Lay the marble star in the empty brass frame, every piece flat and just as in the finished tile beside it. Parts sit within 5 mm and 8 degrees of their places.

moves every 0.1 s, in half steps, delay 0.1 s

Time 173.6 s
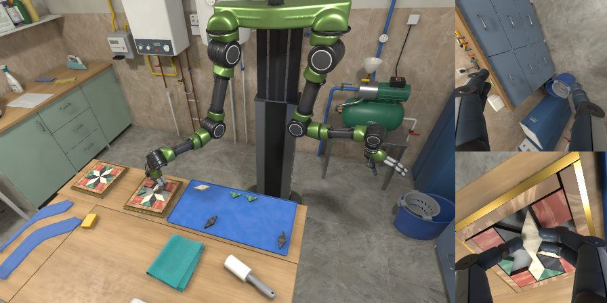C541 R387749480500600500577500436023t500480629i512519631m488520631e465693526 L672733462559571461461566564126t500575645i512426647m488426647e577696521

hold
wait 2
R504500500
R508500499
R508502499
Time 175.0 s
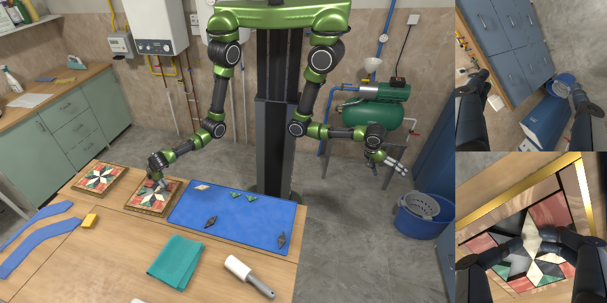C541 R388752479500600500577500436023t500480629i512519631m488520631e466693526 L672733462559571461461566564126t500575645i512426647m488426647e577696521

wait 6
R500496502t500505498i500497499m500496499
R500494502t500499500i500499500m500499500
R500486502t500498500i500502500m500502500
R502480502t500497500i500503500m500503500
R512476495500492500500t500496500i500505500m500504500
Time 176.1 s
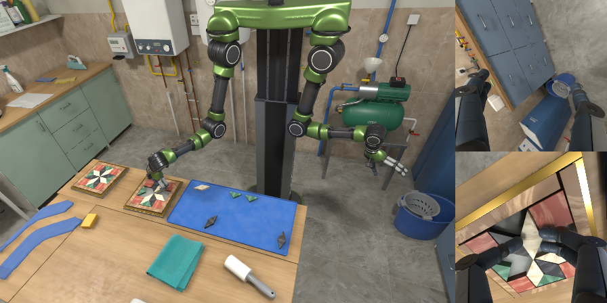C541 R388751479500600500577500436024t500479629i512520631m488521631e466693526 L672733462559571461461566564126t500575645i512426647m488426647e577696521

R523478486500482500500
R544476471500464500500
R563476458502448500500
R591480446500430500500
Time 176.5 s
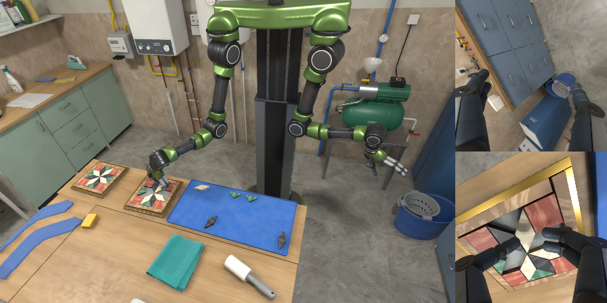C541 R392748476500600500584500446031t500475629i512524631m488524631e470694528 L672733462559571461461566564126t500575645i512426647m488426647e577696521

R614488438500418500500
R634494437500412500500
R646496440500412500500
R655498448498412500500
